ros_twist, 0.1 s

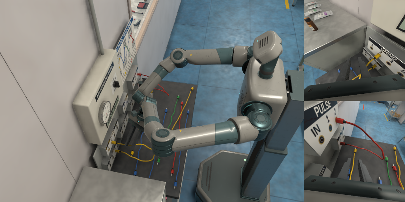R 714 -198 98, 2 -71 -71, -100 -4 1, 30. L 682 299 229, 30 63 -71, 90 -44 -1, 30. Base. Camera 325 1038 1515, 18 -63 -75, -97 -23 -4

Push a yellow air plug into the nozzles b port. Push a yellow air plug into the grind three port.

right_twist: {linear: {x: 0.004, y: -0.078, z: -0.096}, angular: {x: 0.00, y: 0.00, z: 0.00}}
right_gripper: {position: 0.030}
left_twist: {linear: {x: 0.065, y: -0.146, z: -0.154}, angular: {x: -0.08, y: 0.01, z: 0.66}}
left_gripper: {position: 0.030}
cmd_vel: {linear: {x: 0.000, y: 0.000}, angular: {z: 0.00}}
